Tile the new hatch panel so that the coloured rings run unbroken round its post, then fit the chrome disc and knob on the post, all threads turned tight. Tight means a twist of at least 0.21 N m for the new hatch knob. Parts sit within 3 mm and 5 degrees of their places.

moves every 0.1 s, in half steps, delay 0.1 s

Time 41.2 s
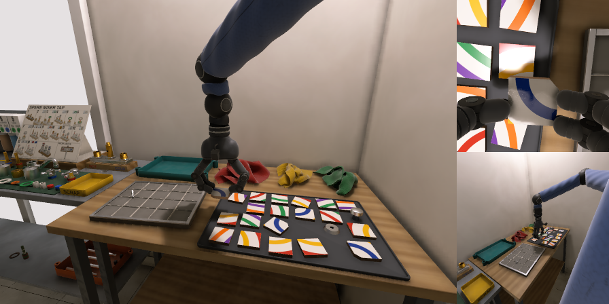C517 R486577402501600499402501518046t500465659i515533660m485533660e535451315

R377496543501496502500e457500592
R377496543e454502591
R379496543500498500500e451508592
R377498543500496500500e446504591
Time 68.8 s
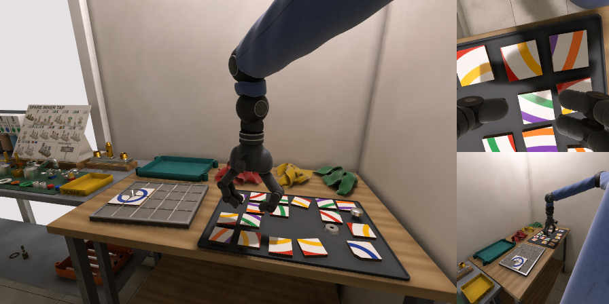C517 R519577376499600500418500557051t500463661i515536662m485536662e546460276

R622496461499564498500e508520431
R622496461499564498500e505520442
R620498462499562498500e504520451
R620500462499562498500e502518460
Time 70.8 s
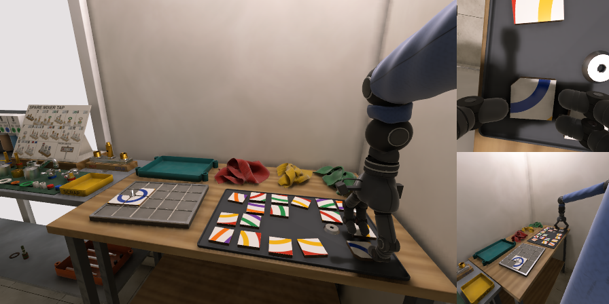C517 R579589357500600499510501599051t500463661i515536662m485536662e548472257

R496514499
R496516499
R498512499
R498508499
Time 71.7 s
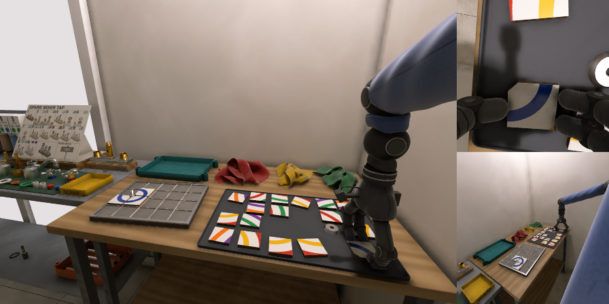C517 R579594357500600499510501599051t500462661i515536662m485536662e548474258

Rt500506498i500495498m500495498
hold
hold
Rt500499500i500501500m500501500
Rt500501499i500499500m500500501
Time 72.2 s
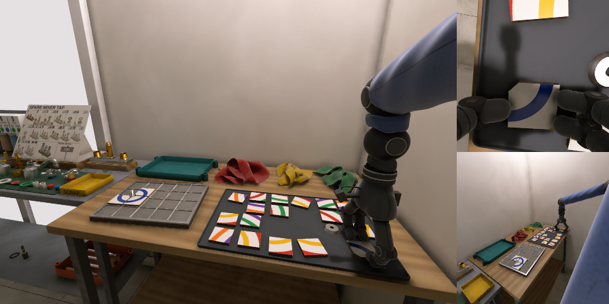C517 R579594357500600499510501599046t500465660i515533661m485533661e548474258

Rt500503499m500499500
Rt500502500
Rt500503498i500498498m500498498
hold
Rm500498499
Rt500504498i500497499m500497499
R496494499
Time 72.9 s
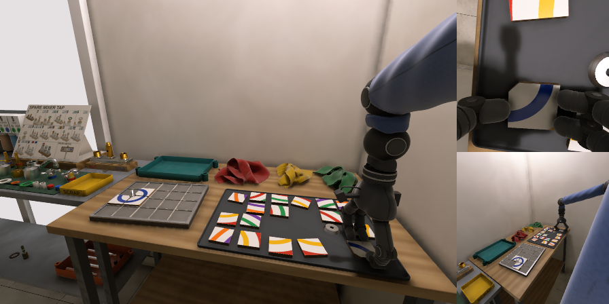C517 R579594357500600499510501599046t500465659i515534660m485533660e548474258

R496490499t500505498i500496499m500496499
R496472499e499488502
R494446500e498478499
R483432507500496500500
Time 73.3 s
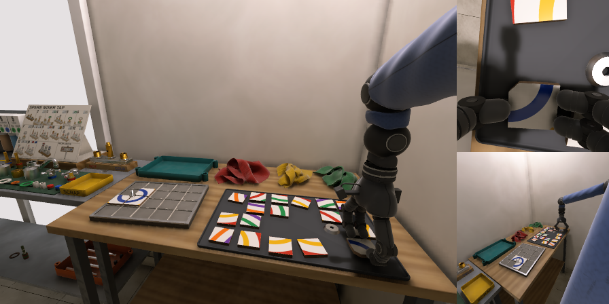C517 R578588357500600500510500599046t500465659i515534660m485533660e548471257

R464436513500492500500
R442450524500486500500
R420466533500480500500e497470524
R401480540500476500500e495460533
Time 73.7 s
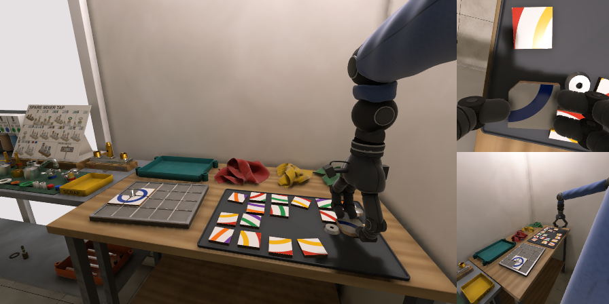C517 R567578361500600500500500600046t500465659i515533660m485533660e547466258

R388488544500472500500e496468541
R384496544499470502500
R382496546499470502500
R384498545501470502500e497492553
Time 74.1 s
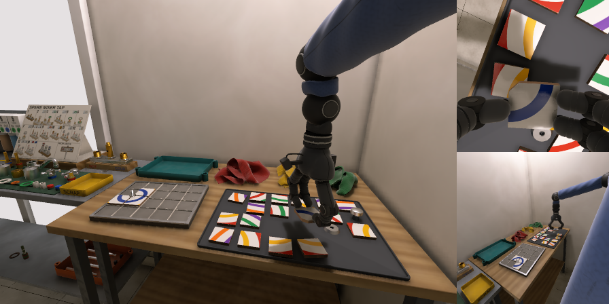C517 R543577371500600499479501598046t500465659i515533660m485533660e546461268

R383496548501470502500e495488560
R380496547501470502500e492488569
R382498546501470502500e490492572
R382498546501470502500e488494577
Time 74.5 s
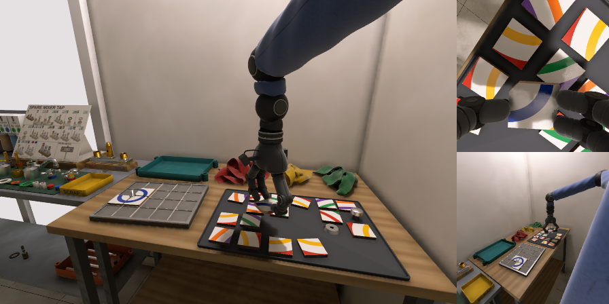C517 R518577381500600499458501591046t500465659i515533660m485533660e544457282

R380496547501470502500e484492580
R382496546501472502500e480494585
R382496546501470502500e477496589
R384496545501470502500e471492590
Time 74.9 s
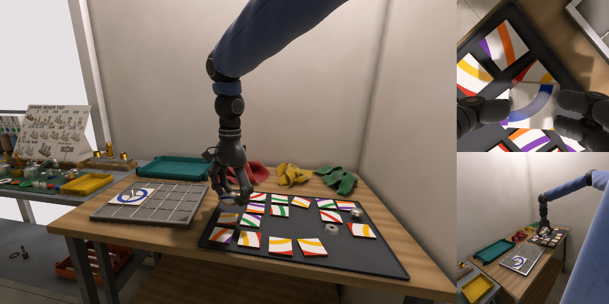C517 R493577392500600499439501579046t500465659i515533660m485533660e540454302

R384498545500472500500
R384498545500472500500
R384496545501470502500e457498594
R384496545501470502500e453494594
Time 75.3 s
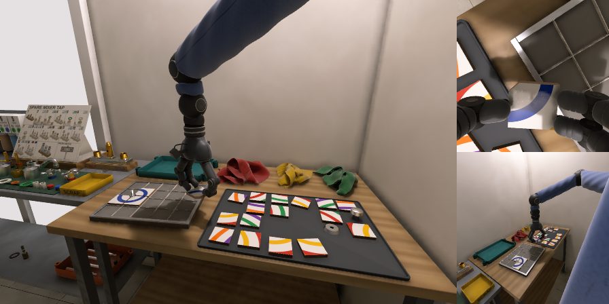C517 R468577402501600499423501564046t500465659i515533660m485533660e531452324

R384496545501470502500e449496593
R380498547501470502500e443500595
R382498546501470502500e438500592
R382496546500470500500e432500592
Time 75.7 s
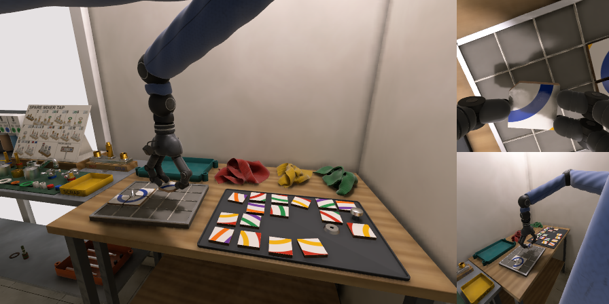C517 R444577412500600499410501545046t500465659i515533660m485533660e518451346

R384496545502472499500e430502586
R384498545502472501500e423504584
R388498544501472502500e423502578
R403504538500474500500e430506567
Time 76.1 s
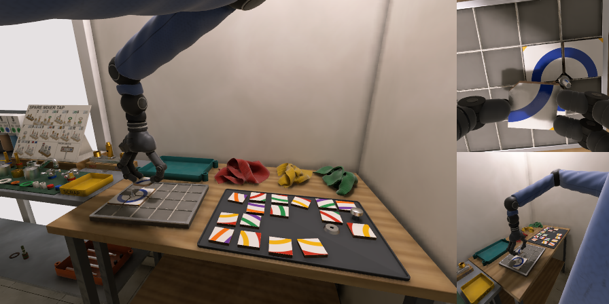C517 R419577422500600499403501525046t500465659i515533660m485533660e500450365

R419514531500480500500e443516555
R442526522502486501500e462522539
R466534510502492501500
R485534505501496502500
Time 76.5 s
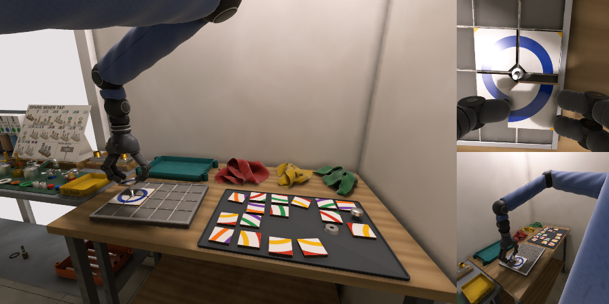C517 R407583427500600499401501513046t500465659i515533660m485533660e490453374

R494526502
R498514499
R498504499
hold
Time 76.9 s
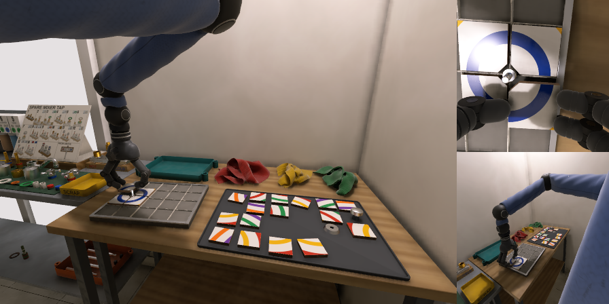C517 R406587427500600499401500513046t500465659i515533660m485533660e490457375

hold
R498498499
hold
hold
R499500498
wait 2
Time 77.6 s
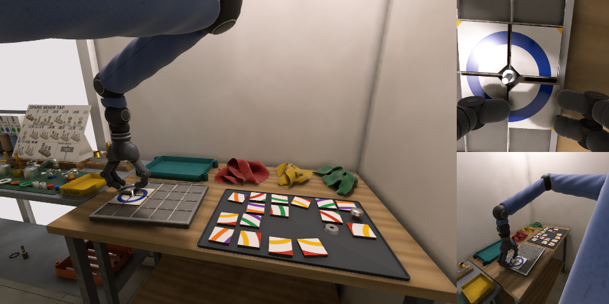C517 R406587427500600499401500513046t500465659i515533660m485533660e491457375

hold
R498502499
R497508497499498498500
R498512499
R498510501
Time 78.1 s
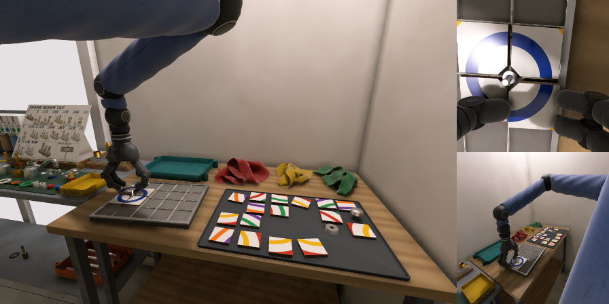C517 R406589427500600499401500512046t500465659i515533660m485533660e490458376

hold
R498502499
hold
R498500499
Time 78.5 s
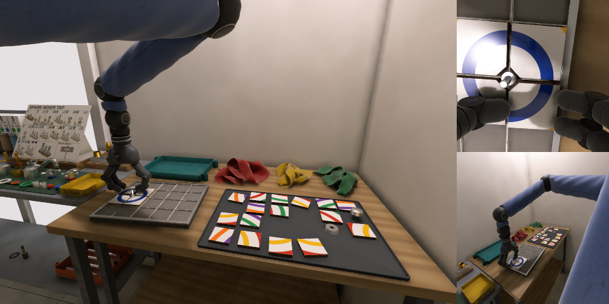C517 R406590427500600499401500512046t500465659i515533660m485533660e490459376

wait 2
Rt500503499i500498499m500498499
R498496499t500501500i500499500m500499500
Rt500499501i500502501m500502501
R498496501t500498503
R498494501t500499500
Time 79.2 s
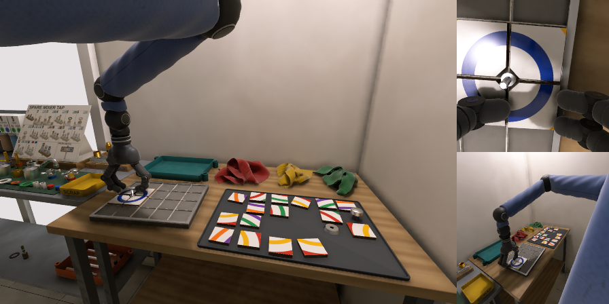C517 R406590427500600499401500512047t500465659i515534660m485534660e490459376

R498490499t500499501i500501502m500502502
R499478498
R501460498i500501501
R512450492e516466478
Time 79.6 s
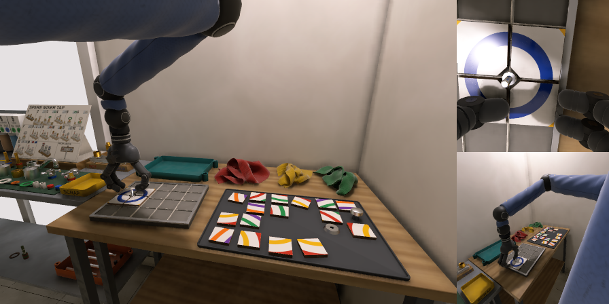C517 R407587427500600499401500512050t500463661i515536662m485536662e491456375

R528454481e531464465
R551464470500502500500
R575476458
R593486449500502500500e577490424
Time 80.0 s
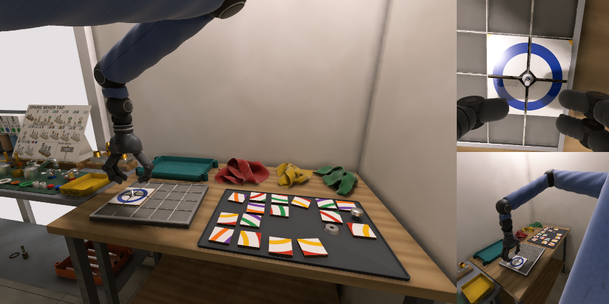C517 R415578422500600500401500513051t500463661i515536662m485537663e500450365

R606494443e582492412
R609496440500502500500e580498407
R611498437e579502401
R609498440498502499500e572502401
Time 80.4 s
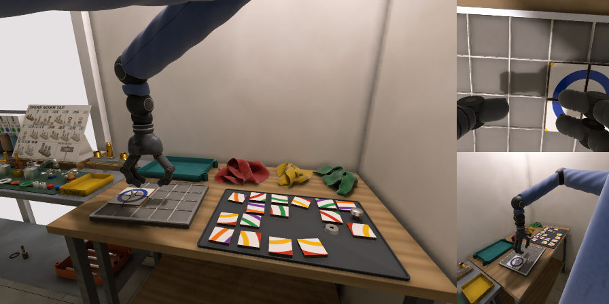C517 R438577409500600500401500514051t500463661i515536662m485537663e518448344

R609498440e567504398
R609496440499502498500e562506394
R611498439499504498500e561508385
R609498440e552508388
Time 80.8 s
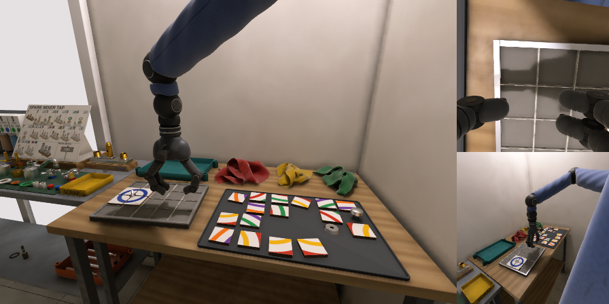C517 R463577396500600500401500515051t500463661i515536662m485537663e532449320

R611498439e547508386
R611496439499502498500e541512385
R611498437e536516385
R611498439499502498500e530516386
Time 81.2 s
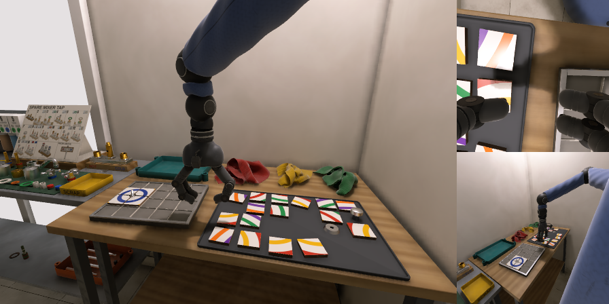C517 R487577383500600500401500517051t500463661i515536662m485537663e541451294

R611498439499502498500e523516391
R609506440499504498500e519520396
R607518440e514528408
R601530447e512534421
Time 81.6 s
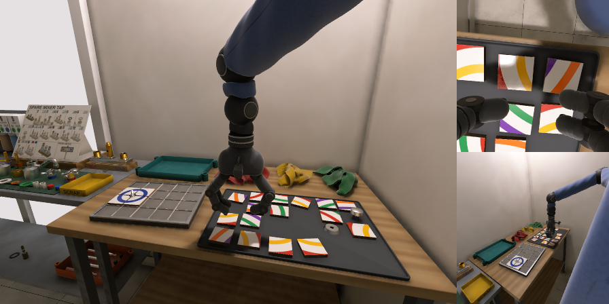C517 R511579370499600500402499519051t500463661i515536662m485537663e545455272

R584540454499502498500e509534439
R559538466
R537530478
R518516490
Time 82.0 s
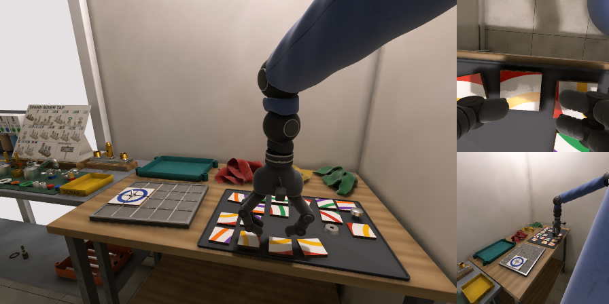C517 R528587361499600500402499520051t500463661i515536662m485536663e546461262

R505506496
hold
hold
hold
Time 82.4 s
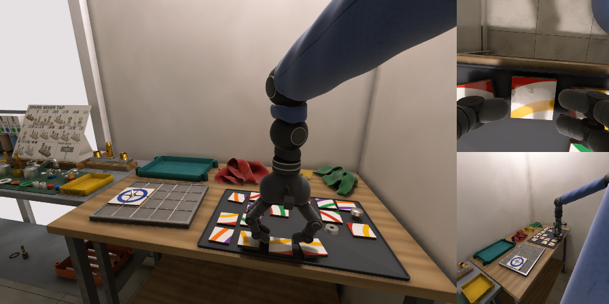C517 R530589360500600500402500520051t500463661i515536662m485536663e546462261

hold
hold
R496496501
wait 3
R498506499
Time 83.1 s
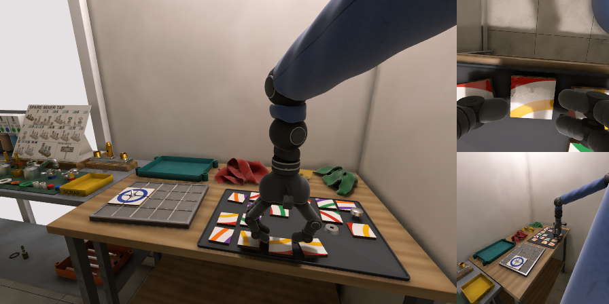C517 R530589360500600500402500520051t500463661i515536662m485536663e546462262

R498516499
R498518499
R498512501
R498508501
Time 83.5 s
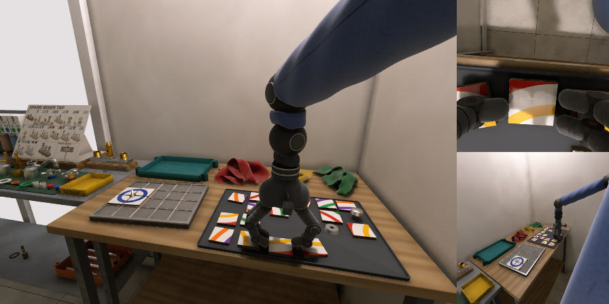C517 R530593360500600500402500520051t500463661i515536662m485536663e547463263

R498504499
R498502499
hold
hold
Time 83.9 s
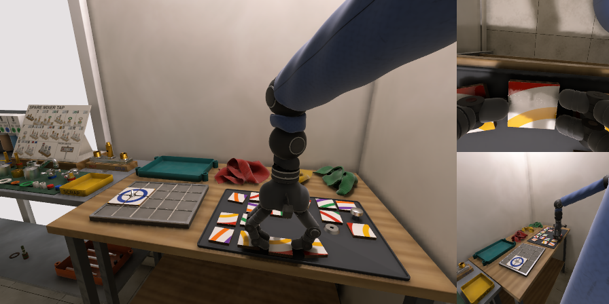C517 R530594360500600500402500520051t500463661i515536662m485536663e547464263

hold
Rt500505498i500495498m500495498
hold
Ri500495498m500495498
Rt500499500i500501501m500501501
Rt500501499i500499500m500500501
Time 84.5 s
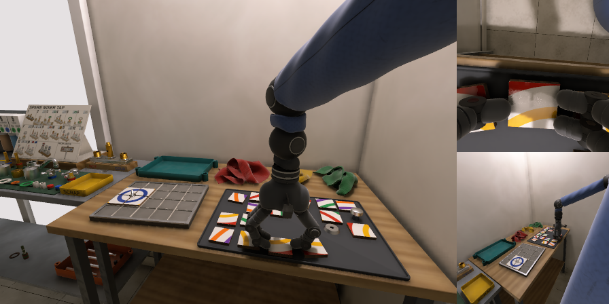C517 R530594360500600500402500520046t500465660i515534661m485534662e547464263

Rt500502499
Rm500499499
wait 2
R498496499t500502499
hold
R498494499
R496492501t500502498i500498498m500498499
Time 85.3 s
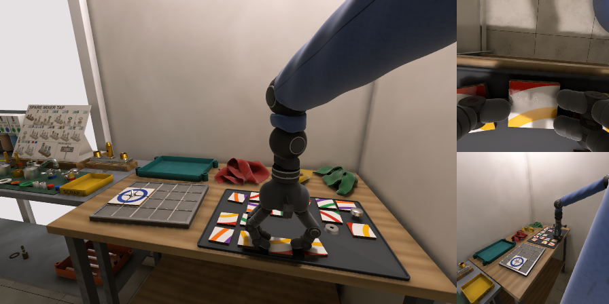C517 R530593360500600500402500520046t500465659i515534661m485534661e547464262

R496488501t500503498
R498482501i500497498
R496462499t500504499m500497499e496484495
R490440501t500505498i500496499m500496498e495476491
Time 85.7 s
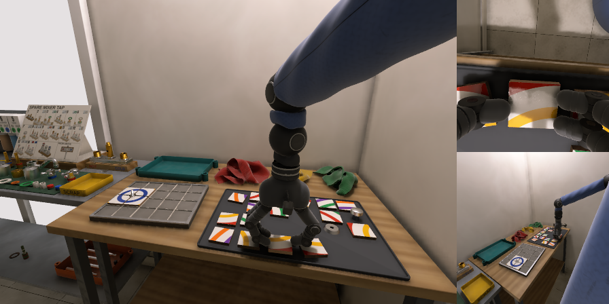C517 R530590360500600500402500519046t500465659i515534660m485534660e546462262

R473436508e494472502
R454444514
R431460521498498501500
R411474529
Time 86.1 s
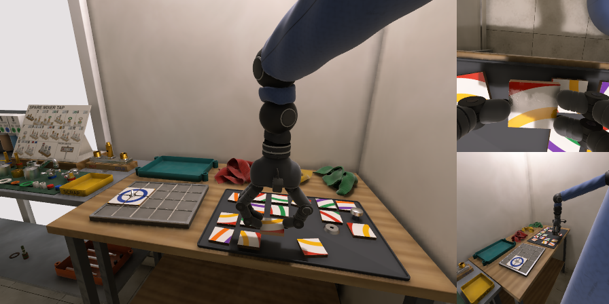C517 R521578363500600500402500519046t500465659i515534660m485534660e545456264

R393488534e494486571
R387494534500498500500e492482576
R381496534e488486585
R383498533501498502500e485490588
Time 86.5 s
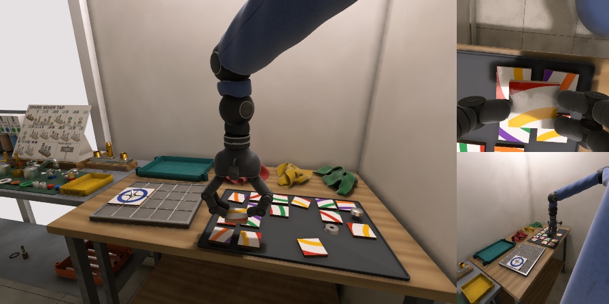C517 R497577370501600499402501518046t500465659i515534660m485534660e543452282

R383498535501498502500e480492594
R382496538501498502500e477492597
R384496537501498502500e471492599
R385498535501498502500
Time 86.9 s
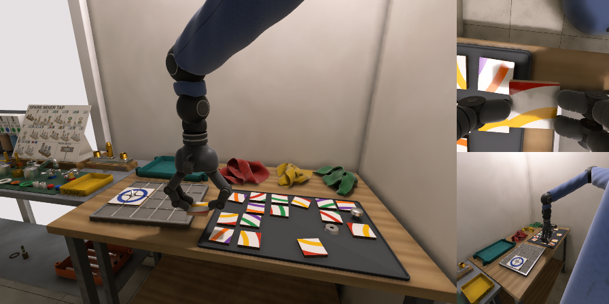C517 R473577378501600499401501517046t500465659i515534660m485534660e537448305

R383498535501496502500
R383496535e454498604
R383498535e446498606
R383500535501498502500e441498603
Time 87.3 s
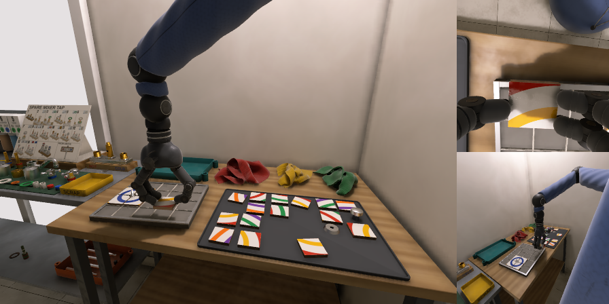C517 R448577386501600499401501515046t500465659i515534660m485534660e527447330

R387508534
R388520532500498500500
R402530528500498500500
R422534524e452532571
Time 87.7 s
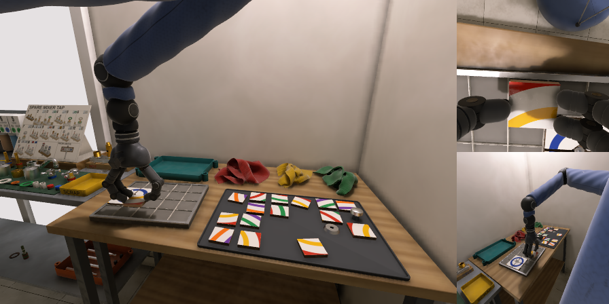C517 R425582393501600499401501514046t500465659i515534660m485534660e512450352

R446530516e472524544
R467520508502498501500
R484510503
hold
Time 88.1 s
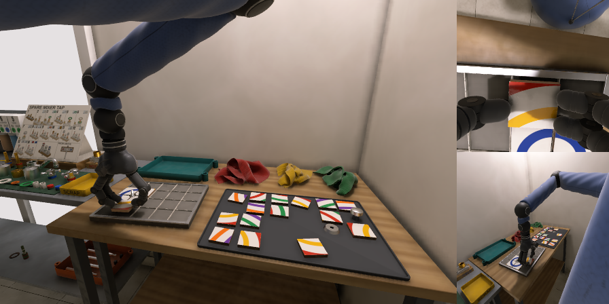C517 R417587396501600500401501513046t500465659i515534660m485534660e506454360

hold
hold
R498504501
R499510498500502500500
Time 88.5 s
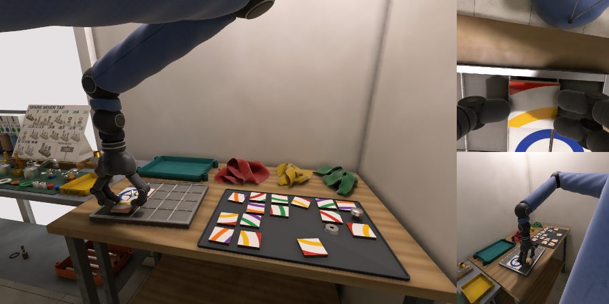C517 R417587396500600500401500513046t500465659i515534660m485534660e507454360

R499512498
R499510498
R498506499
R498504499
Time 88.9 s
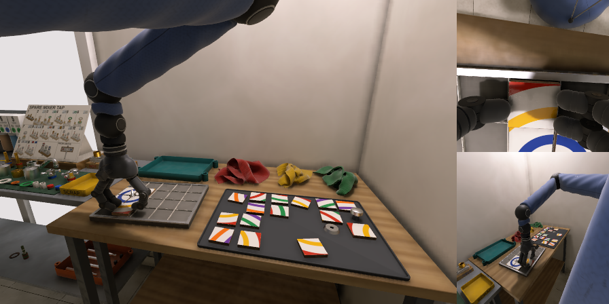C517 R417590396500600500401500514046t500465659i515534660m485534660e507456361

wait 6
R498498499
hold
hold
Rt500502499i500498499m500498499
Rt500499500i500499500m500499500
Rt500499501i500502501m500502501
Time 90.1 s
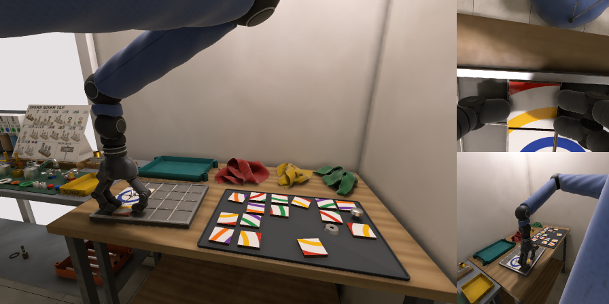C517 R417590396500600500401500514046t500465659i515534660m485534660e507457361

R498496499t500498503
R498492501t500499501i500502502m500503502
R498490501t500499501
R499480498i500501501m500501501
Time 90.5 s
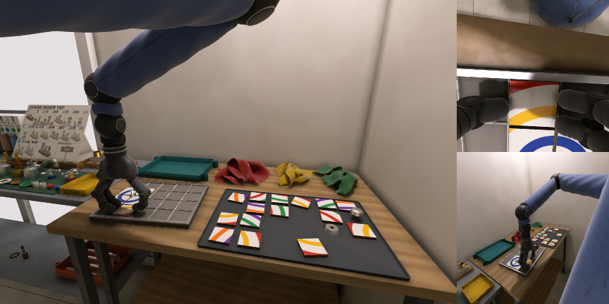C517 R417589396500600500401500514050t500463660i515536662m485536662e507456360

R501460498
R513450496
R531452491500498500500e527464456
R556462483e544470437
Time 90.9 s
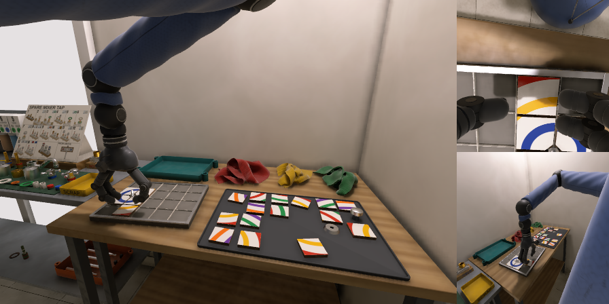C517 R421581394500600500401500513050t500463661i515536662m485536662e510450354

R579474478500496500500e557482420
R600486472e569496404
R612492468499496498500e573502394
R615498467499496498500e569506389
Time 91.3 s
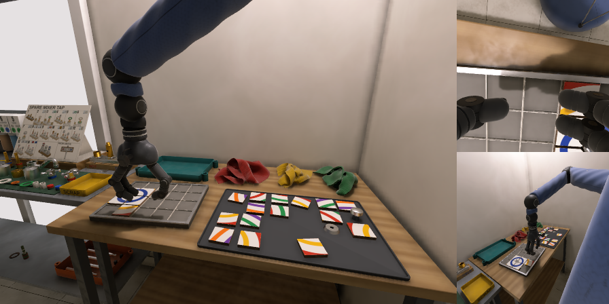C517 R442577389500600500401500510050t500463661i515536662m485536662e524447334

R615498467499494498500e562508387
R617496467e556508387
R617496467499496498500e549510387
R619498466499496498500e543512387
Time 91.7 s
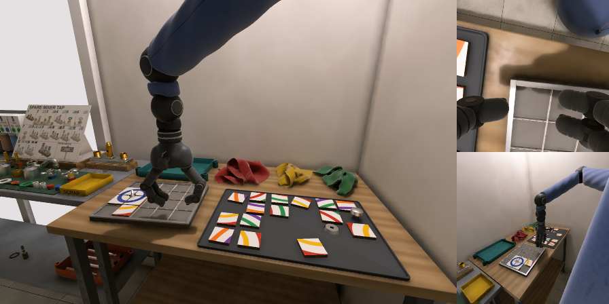C517 R467577382500600500400500507050t500463661i515536662m485536662e536448310

R619500466499496498500e536514391
R617498467499496498500e529514397
R615496467499496498500e523514403
R615496467499496498500e518516409
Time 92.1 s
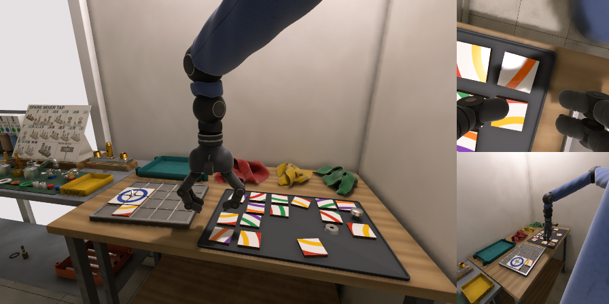C517 R494577374499600500400499503050t500463661i515536662m485536662e542451287

R617496467499496498500e515516412
R620498468499494498500e512518421
R617500467e508518431
R615504467499496496500e508518435
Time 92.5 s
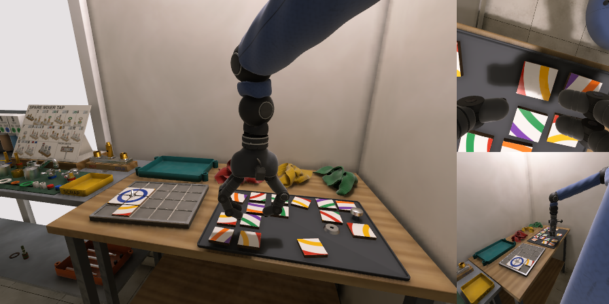C517 R520578367499600500400499500050t500463661i515536662m485536662e545454269

R614516468501496496500e505522448
R604530471501496498500e504526465
R589540475499496498500
R566540482
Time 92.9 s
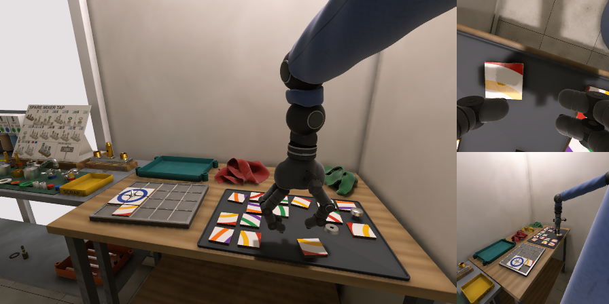C517 R543584361499600500400499496051t500463661i515536662m485536662e546459260

R541530490
R519518494
R503506497
hold
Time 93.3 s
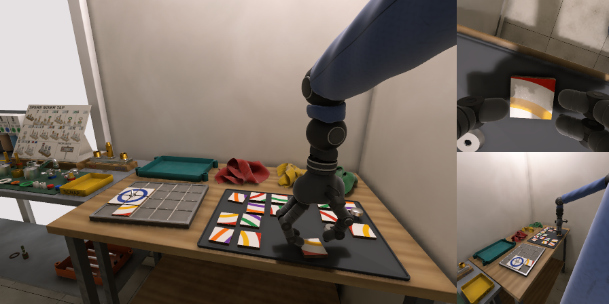C517 R549589359500600499400500496051t500463661i515536662m485536662e546462259

hold
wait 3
R498494501
hold
hold
